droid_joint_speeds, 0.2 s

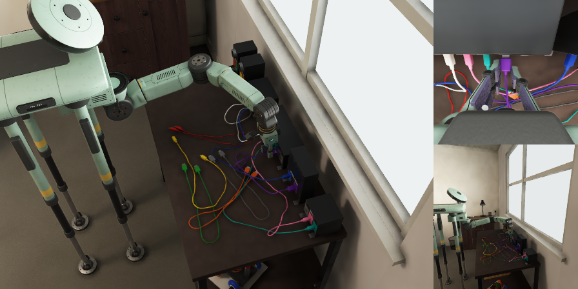R joints -5 100 86 78 86 94 109, 742 -338 64, 10 -1 -99, -4 -100 0, 19. Torso joints 541. Base. Camera 218 -1357 1483, 19 61 -77, 95 -32 -3

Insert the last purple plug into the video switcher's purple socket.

[0.03, 0.00, 0.01, -0.11, 0.03, -0.03, 0.08, 1.00, 0.000, 0.000, 0.000, 0.00]
